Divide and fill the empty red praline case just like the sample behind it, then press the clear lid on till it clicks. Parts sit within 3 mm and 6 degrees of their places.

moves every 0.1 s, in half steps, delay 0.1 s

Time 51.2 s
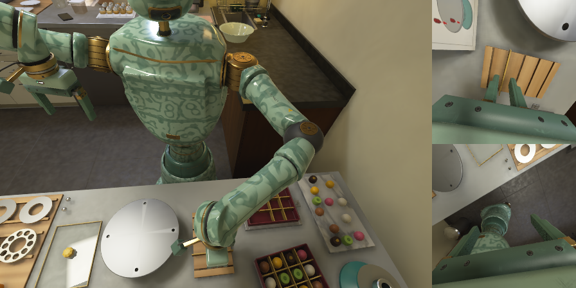C549 R403596357500600500401500514110e339554390 L504654287500600501487499599023e556590336

hold
hold
L500508500
L499518502
L499524502
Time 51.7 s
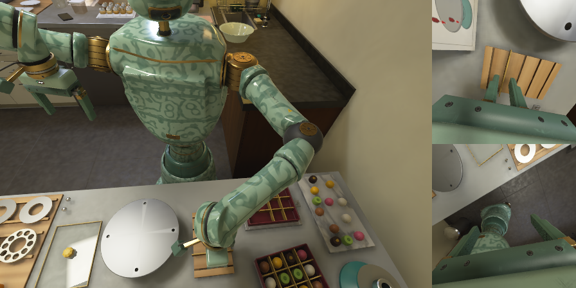C549 R403596357500600500401500514110e339554390 L504656287500600501487499599023e555591336

L500524500499502502500
L500518500
L499512502
L499506502
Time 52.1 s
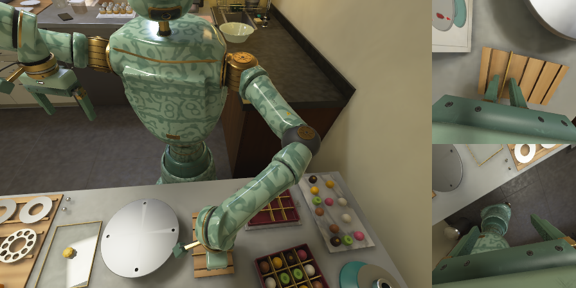C549 R403596357500600500401500514110e339554390 L504660287500600500488499599023e555593336

hold
hold
L500498500
L500498500500500500478
hold
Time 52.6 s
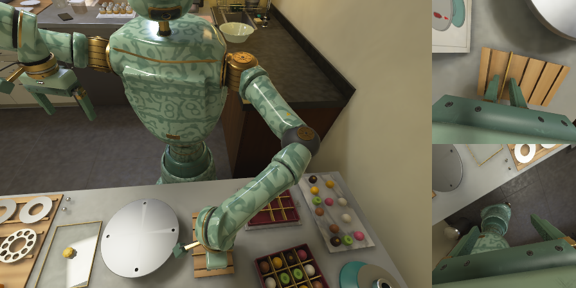C549 R403596357500600500401500514110e339554390 L504660287500600500488500599023e555593336

hold
hold
hold
hold
L500486500
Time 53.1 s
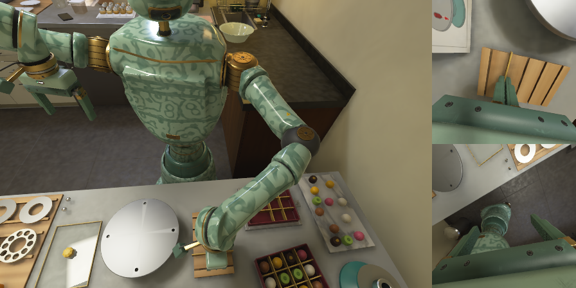C549 R403596357500600500401500514110e339554390 L504660287500600500488500599002e555593336

L501474503500498500500
L504464506498492499500
L508460509498486499500
L513462513500478500500
